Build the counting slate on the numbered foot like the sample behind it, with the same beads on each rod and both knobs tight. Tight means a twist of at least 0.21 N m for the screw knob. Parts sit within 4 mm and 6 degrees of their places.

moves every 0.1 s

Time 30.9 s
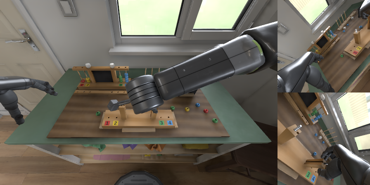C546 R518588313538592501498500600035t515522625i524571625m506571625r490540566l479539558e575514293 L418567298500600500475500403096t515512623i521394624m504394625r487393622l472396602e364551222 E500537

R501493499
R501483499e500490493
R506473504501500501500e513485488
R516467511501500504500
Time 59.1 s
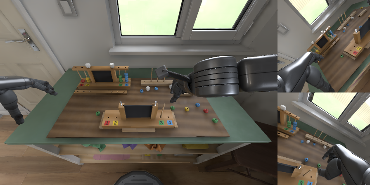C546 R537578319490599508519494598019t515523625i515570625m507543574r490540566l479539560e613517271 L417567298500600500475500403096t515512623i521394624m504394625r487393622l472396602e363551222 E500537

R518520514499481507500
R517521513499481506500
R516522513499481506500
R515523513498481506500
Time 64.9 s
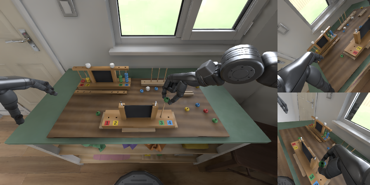C546 R529576313469593482449500586010t515527625i516560625m507545566r490542559l478541554e625528262 L417567298500600500475500403096t515512623i521394624m504394625r487393622l472396602e363551222 E500537

Rt501505499i501495499m500499501r500500501
Rl500500501
hold
Rm499500501r500500501
hold
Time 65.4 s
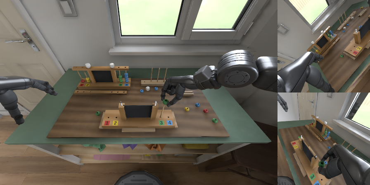C546 R528579313469593482449500586010t516527625i516560626m507544567r490542560l478541554e625529262 L417567298500600500475500403096t515512623i521394624m504394625r487393622l472396602e363551222 E500537

R501500501501500501500
R500500502502500501500
R500501501502500501500
R500502500
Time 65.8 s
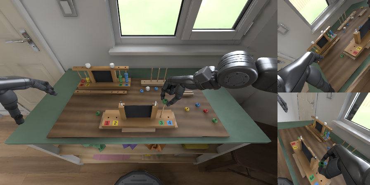C546 R528579313468593483449498586010t516527625i516560626m506544567r490542560l478541554e625529262 L417567298500600500475500403096t515512623i521394624m504394625r487393622l472396602e363551222 E500537

R501505500
R501508500
R501514500e499502502
R501518499e499501502
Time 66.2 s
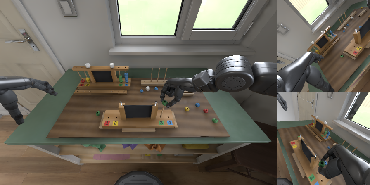C546 R528582314468593483449498586010t516527625i516560626m506544567r490542560l478541554e625530262 L417567298500600500475500403096t515512623i521394624m504394625r487393622l472396602e363551222 E500537

R500524499e500506504
R500529499e498509507
R501533499
R501533500
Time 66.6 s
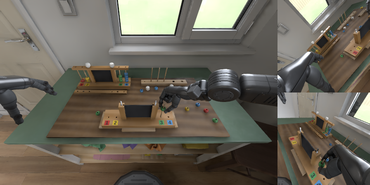C547 R528593313468593483449498586010t516527625i516560626m506544567r490542560l478541554e625532264 L417566297500600500475500403096t515512623i521394624m504394625r487393622l472396602e363551222 E500537

R501533500
R500532500
R501524499
R501516499
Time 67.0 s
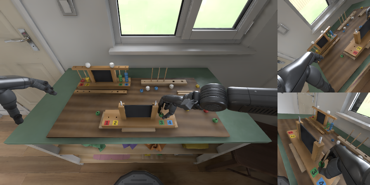C547 R528604313468593483449498586010t516527625i516560626m506544567r490542560l478541554e624538267 L417566297500600500475500403096t515512623i521394624m504394625r487393622l472396602e363551222 E500537

R501507499
hold
R500499500
R500499500
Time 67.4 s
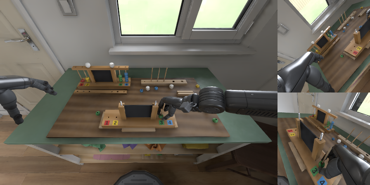C547 R528607313468593483449498586010t516527625i516560626m506544567r490542560l478541554e624539268 L417566297500600500475500403096t515512623i521394624m504394625r487393622l472396602e363551222 E500537

hold
hold
Rt501504499i500496499
Rt500501500i500499500
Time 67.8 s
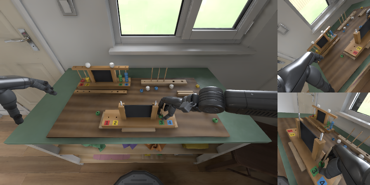C547 R528607313468593484449498586010t516527625i516560626m506544567r490542560l478541554e624539268 L417566297500600500475500403096t515512623i521394624m504394625r487393622l472396602e363551222 E500537

Rt500499500i500501500
Rt500499500i500501500
Rt500498500i500502500
Rt500497500i500503500
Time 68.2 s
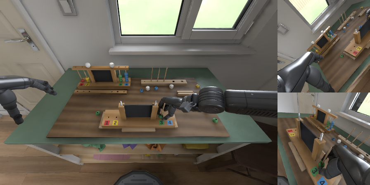C547 R528607313468593484449498586013t516525625i516562626m506544567r490542560l478541554e624539268 L417566297500600500475500403096t515512623i521394624m504394625r487393622l472396602e363551222 E500537

Rt500495500i500507500m500500501r500500501l500500501
Ri499508499m500500502r500500502l500499502
R501499500t499499499l501499504
Rt499502500m500500502r500500502l501499503
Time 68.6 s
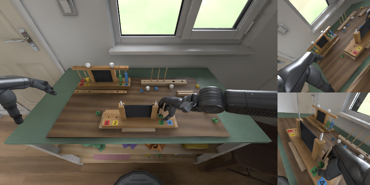C547 R528607313468593483449498586021t516521625i515569625m506544569r490542562l478540556e624539268 L417566297500600500475500403096t515512623i521394624m504394625r487393622l472396602e363551222 E500537

Rm500500502r500500502l501499503
Rm500500502l500500502
R500498499m500500502r500500502
Rm500500502
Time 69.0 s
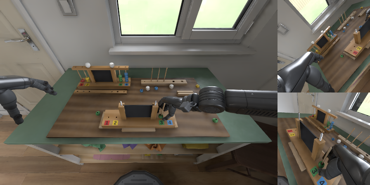C547 R528607313468593484449498586019t515523625i515571625m506544571r490542564l479539559e624539268 L417566297500600500475500403096t515512623i521394624m504394625r487393622l472396602e363551222 E500537

R501497500m500500502r500499501
R506492503m500500502r500499501
R514486506m500500502e507500488
R524479509r500499501e512502481
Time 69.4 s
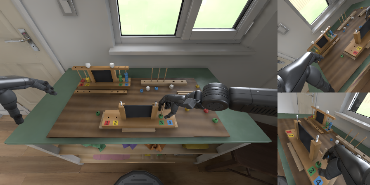C547 R532604315468593484449498586019t515523625i515571625m506543574r490541565l479539560e626539266 L417567298500600500475500403096t515512623i521394624m504394625r487393622l472396602e363552222 E500537

R533476509
R542478506
R550482503
R554487499499500499500
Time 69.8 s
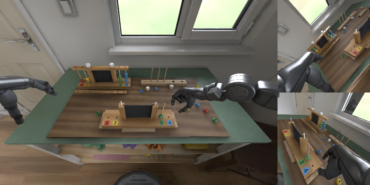C547 R549596317468593484450498586019t515523625i515571625m506543574r490540566l479539560e632542253 L417566298500600500475500403096t515512623i521394624m504394625r487393622l472396602e363551222 E500537

R556491497
R555495495
R555498494
R555501493
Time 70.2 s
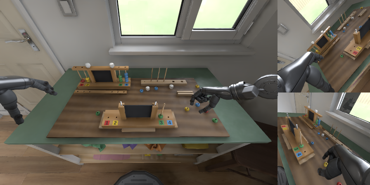C546 R570594315468593483450499586019t515523625i515571625m506543574r490540566l479539560e637549238 L417566298500600500475500403096t515512623i521394624m504394625r487393622l472396602e363551222 E500537

R555504493
R554508492
R552512492499500500500
R545519493
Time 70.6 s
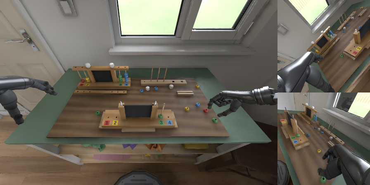C546 R591598312468593483450499586019t515523625i515571625m506543574r490540566l479539560e639554227 L417566298500600500475500403096t515512623i521394624m504394625r487393622l472396602e363551222 E500537

R537525495499500499500
R521526497
R509523499
R501514500
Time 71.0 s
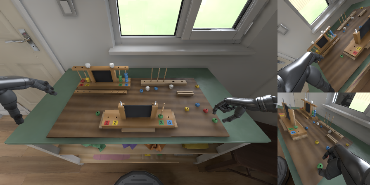C546 R599608311469593482450500586019t515523625i515571625m506543574r490540566l479539560e638555224 L417566298500600500475500403096t515512623i521394624m504394625r487393622l472396602e363551222 E500537

hold
R499500500
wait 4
R499499501
hold
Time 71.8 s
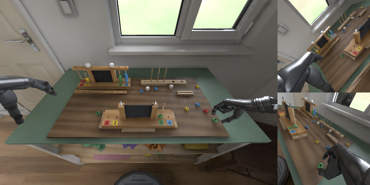C546 R599608311469593482450500586019t515523625i515571625m506543574r490540566l479539560e639555225 L417566298500600500475500403096t515512623i521394624m504394625r487393622l472396602e363551222 E500537

hold
hold
R500507500
R500515500
R500518500
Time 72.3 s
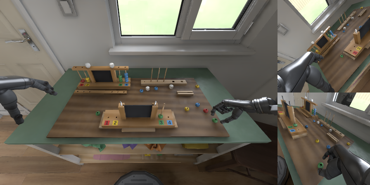C546 R599611312469593482450500586019t515523625i515571625m506543574r490540566l479539560e639555225 L417566298500600500475500403096t515512623i521394624m504394625r487393622l472396602e363551222 E500537

R500515500
R500509500
R500505500
Rt500500499
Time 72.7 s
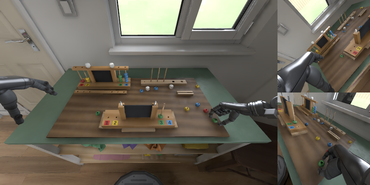C546 R599615312469593482450500586019t515523625i515571625m506543574r490540566l479539560e639555226 L417566298500600500475500403096t515512623i521394624m504394625r487393622l472396602e363551222 E500537

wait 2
R499501500
hold
Rt500505499i501495499m500500499r500500499l500500499
Rt500507499i501493499m500500497r500500497l501500497
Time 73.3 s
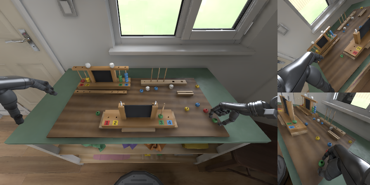C546 R599616312469593482450500586017t516524624i516569625m506543573r490540566l479539559e639555226 L417566298500600500475500403096t515512623i521394624m504394625r487393622l472396602e363551222 E500537

R499496500
R499488500t500505500m500500497r500500497
R496478500m500500497r500500497l500500498
R495481500t500500501i499500500m500500497l500500498
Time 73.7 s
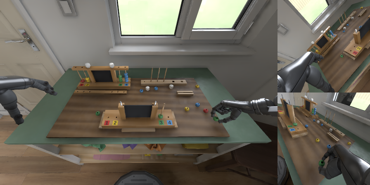C546 R598611311469593482450500586010t516529624i516565624m506543569r491540562l479539556e638555225 L417566298500600500475500403096t515512623i521394624m504394625r487393622l472396602e363551222 E500537

Rt500501500i500499500m500500497r500501498
Rm500501499l500501499
Rt500502499i500498500r499501499
hold
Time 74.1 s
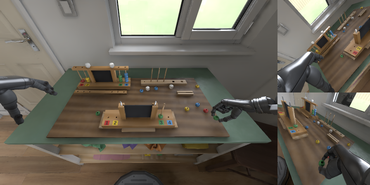C546 R598609311469593482450500586010t516529624i516565625m506544568r490541560l479540555e639555225 L417566298500600500475500403096t515512623i521394624m504394625r487393622l472396602e363551222 E500537

hold
Rt500501500
hold
hold
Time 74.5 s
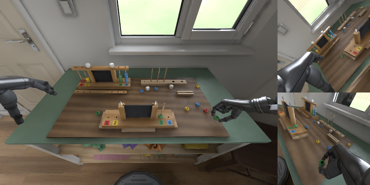C546 R598609311469593482450500586010t516529624i516565625m506544568r490541560l479540555e639555225 L417566298500600500475500403096t515512623i521394624m504394625r487393622l472396602e363551222 E500537

R499506500t500502500i500498500
R499512500
R499514500i500497500
R500512500
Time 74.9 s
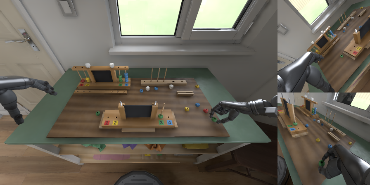C546 R597614311469593482450500586010t516529624i515564625m506544568r490541560l479540555e639555226 L417566298500600500475500403096t515512623i521394624m504394625r487393622l472396602e363551222 E500537

R500508501t499503500i500496499
R499505501
R499502500
Rt500504499
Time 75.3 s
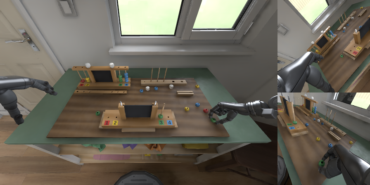C546 R597615312469593482450500586009t515529624i515564625m506544568r490541560l479540555e639555227 L417566298500600500475500403096t515512623i521394624m504394625r487393622l472396602e363551222 E500537

Rt501504499
R500501500t501504499i501496499
Rt501505499i501495499
Rm500500499
Rt500506499i500494499r500501499l500500499
R500500500m500500498r500501498l500500498
R500498499t500507498
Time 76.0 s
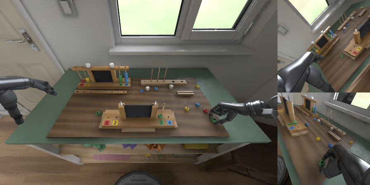C546 R598616312469593482450500586009t515530624i515563625m506544566r490542559l478541554e639555227 L417566298500600500475500403096t515512623i521394624m504394625r487393622l472396602e363551222 E500537

R500491500i501494498m500500498l500501499
R499482500t501506499
R493472500t500503499i500496499m500500501l501500500
R483464500r500500501l501499501
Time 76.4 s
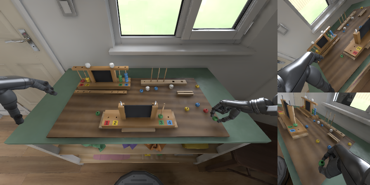C546 R597610311469593482450500586009t515530624i515563625m507544565r490542558l478541553e638555225 L417566298500600500475500403096t515512623i521394624m504394625r487393622l472396602e363551222 E500537

R471459501t500504499m500500502r500500502
R461459501i501496499m500500502l500500502
R455462501
R450464502
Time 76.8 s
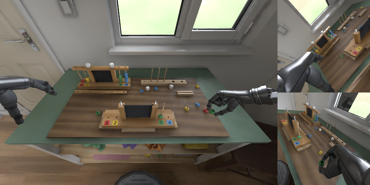C546 R583594312469593482450500586009t515530624i515564625m507544567r490542560l478541555e638553228 L417566298500600500475500403096t515512623i521394624m504394625r487393622l472396602e363551222 E500537

R449467502
R447468502
R446471501e494481532
R445472501e491477535 Le500500500
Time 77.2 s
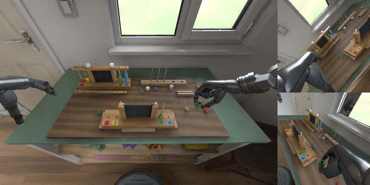C546 R562582313470594482450500586009t515530624i516563625m507544567r490542560l478541555e637548240 L417567298500600500475500403096t515512623i521394624m504394625r487393622l472396602e363551222 E500537

R444475501e487473537
R444479501e484476540
R445484502e481477540
R447493501e478478539
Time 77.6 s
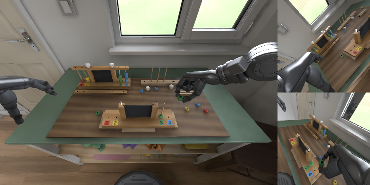C547 R540573313470594482450500586009t515530624i516563625m507544567r490542560l478541555e631538255 L417566297500600500475500403096t515512623i521394624m504394625r487393622l472396602e363552222 E500537

R459505500
R477515499
R492516500
R500509500
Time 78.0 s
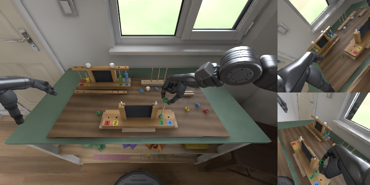C547 R529577313469593482450500586009t515530624i516564625m507544567r490542560l478541555e626535264 L417567298500600500475500403096t515512623i521394624m504394625r487393622l472396602e363552222 E500537

R501502499
hold
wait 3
R501500500
R502500500
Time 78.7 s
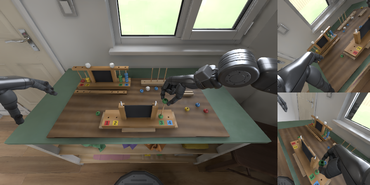C546 R529578313469593482450500586009t515530624i516564625m507544567r490542560l478541555e626535264 L417567298500600500475500403096t515512623i521394624m504394625r487393622l472396602e363552222 E500537

hold
hold
hold
R501501499502500501500
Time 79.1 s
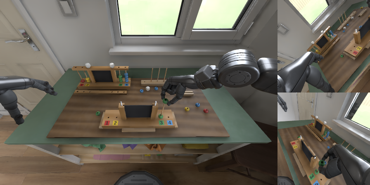C546 R529578313469593482450500586009t515530624i516564625m507544567r490542560l478541555e626535263 L417567298500600500475500403096t515512623i521394624m504394625r487393622l472396602e363552222 E500537

R501503498503500501500t501504499i500496499
R501506498502500501500
R501509499
R500514500
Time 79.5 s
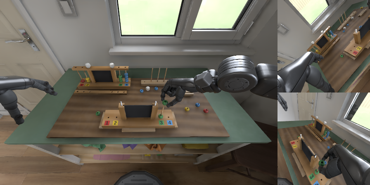C546 R529581313468593484450497586009t516530624i515563625m507544567r490542560l478541555e627537263 L417567298500600500475500403096t515512623i521394624m504394625r487393622l472396602e363552222 E500537

R500519500
R500527499
R501533499e500510503
R501537500e500512504
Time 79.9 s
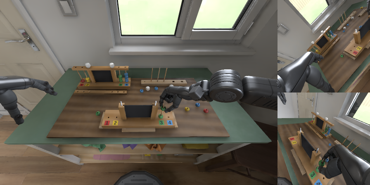C547 R529592313468593484450497586009t516530624i515563625m507544567r490542560l478541555e627540263 L417566297500600500475500403096t515512623i521394624m504394625r487393622l472396602e363551222 E500537

R501537500e499512505
R500528499e498510505
R501517499e501506501
R501507499
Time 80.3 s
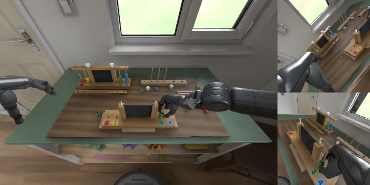C547 R529603313468593484450497586009t516530624i515563625m507544567r490542560l478541555e627544265 L417566298500600500475500403096t515512623i521394624m504394625r487393622l472396602e363552222 E500537

hold
R500500500
hold
hold
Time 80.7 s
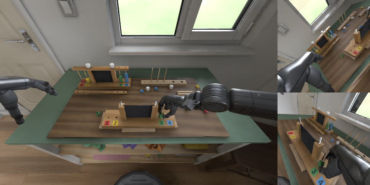C546 R529604313468593484450497586009t516530624i515563625m507544567r490542560l478541555e627545265 L417567298500600500475500403096t515512623i521394624m504394625r487393622l472396602e363552222 E500537

hold
Rt500503499i500497499
Rt500501500i500499500
Rt500499500i500501500
Rt500499500i500501500
Rt500498500i500502500
Rt500497500i500503500
